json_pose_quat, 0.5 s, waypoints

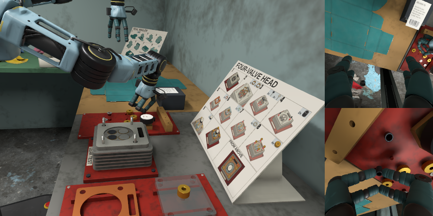R 522 -132 828, -14 23 -96, -87 -50 0, 8, tips 19 -11 109, 19 12 109, -19 6 108, -19 -7 108. L 518 135 1089, 0 0 -100, 0 -100 0, 112, tips 19 66 131, 19 -66 131, -19 -66 131, -19 66 131. Base. Camera 155 -934 1213, 47 80 -38, 87 -48 7
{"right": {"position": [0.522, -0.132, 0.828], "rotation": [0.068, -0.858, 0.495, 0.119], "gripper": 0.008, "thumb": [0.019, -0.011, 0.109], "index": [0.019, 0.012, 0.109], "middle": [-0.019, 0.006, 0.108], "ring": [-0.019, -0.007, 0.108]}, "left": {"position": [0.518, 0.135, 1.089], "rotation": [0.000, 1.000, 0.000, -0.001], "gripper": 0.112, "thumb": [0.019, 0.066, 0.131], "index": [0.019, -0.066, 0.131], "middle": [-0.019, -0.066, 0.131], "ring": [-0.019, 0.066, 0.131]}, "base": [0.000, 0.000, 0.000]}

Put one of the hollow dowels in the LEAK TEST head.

{"right": {"position": [0.381, -0.238, 0.913], "rotation": [0.076, -0.836, 0.531, 0.119], "gripper": 0.000, "thumb": [0.019, -0.010, 0.108], "index": [0.019, 0.009, 0.107], "middle": [-0.019, 0.005, 0.107], "ring": [-0.019, -0.006, 0.107]}, "left": {"position": [0.518, 0.134, 1.090]}}
